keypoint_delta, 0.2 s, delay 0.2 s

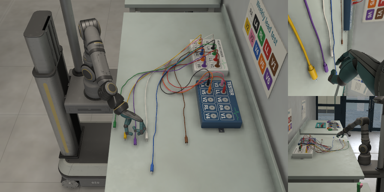R -44 1032 763, 1 76 -65, 100 0 1, 9, tips 14 24 91, 15 55 91, 5 36 62. Base. Camera 1917, -1 72 69, 100 1 0

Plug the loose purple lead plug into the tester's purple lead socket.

R499533492506499499497500499t500502499i500497500m500500501 B500500500
